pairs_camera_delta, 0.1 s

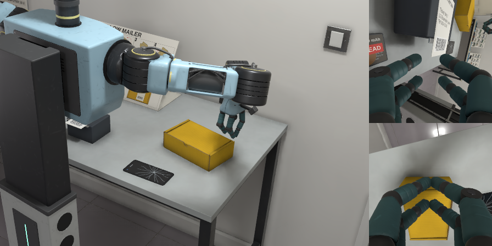R 152 29 1643, -5 87 50, -67 34 -66, 0, tips 19 -6 130, 19 7 131, -19 5 129, -19 -9 130. L -470 -19 1785, 81 58 7, 52 -66 -54, 24, tips 19 20 131, 19 -20 131, -19 -20 131, -19 20 131. Base. Camera 986, 5 -87 -50

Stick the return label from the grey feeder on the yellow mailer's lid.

R: position x=+0 y=+0 z=+0 rotation rx=-0.1 ry=+0.0 rz=+0.1 thumb thumb_x=+0 thumb_y=+2 thumb_z=-1 index index_x=+0 index_y=-4 index_z=-2 middle middle_x=+0 middle_y=-2 middle_z=-1 ring ring_x=+0 ring_y=+2 ring_z=-1 | L: position x=+18 y=+12 z=-2 grip=+1 thumb thumb_x=+0 thumb_y=+0 thumb_z=+0 index index_x=+0 index_y=+0 index_z=+0 middle middle_x=+0 middle_y=+0 middle_z=+0 ring ring_x=+0 ring_y=+0 ring_z=+0 | base forward=+0 left=+0 turn_left=+0.0
